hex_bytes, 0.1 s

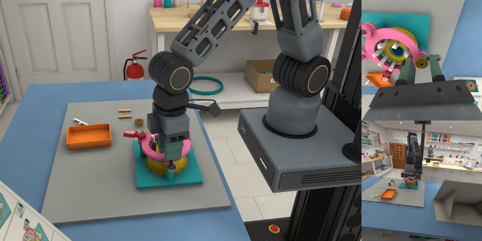R -13 461 640, 0 100 0, 36 0 -93, 34. Base. Camera 573, 1 52 86, 100 -3 0

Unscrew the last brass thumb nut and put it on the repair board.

8008008008008008008FE800800800
